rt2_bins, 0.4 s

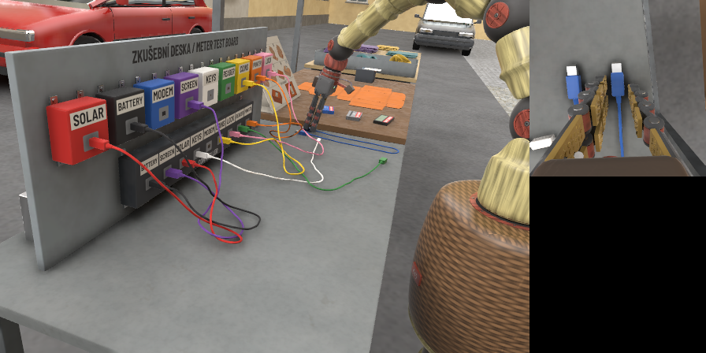R 434 -647 30, 21 -8 -98, -37 -93 0, 26. Base. Camera 539 814 435, 3 -92 -39, -99 -7 8

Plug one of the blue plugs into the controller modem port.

0 128 128 123 128 128 128 232 128 128 128
